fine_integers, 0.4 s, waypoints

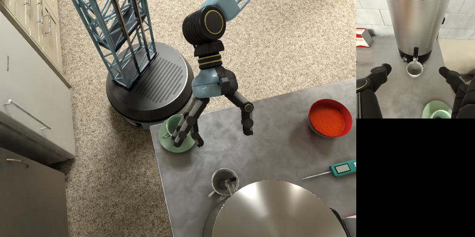R 662 -418 1100, 58 -60 -55, -72 -70 0, 109, tips 0 -68 176, 30 124 157, 0 65 179, -30 125 157. Camera 697 -660 1749, -23 31 -92, 85 52 -4
66215,-41775,110027,22858,-9691,12302,10908,0,-6754,17604,3034,12436,15712,0,6485,17854,-3034,12468,15686

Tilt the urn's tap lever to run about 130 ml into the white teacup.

done
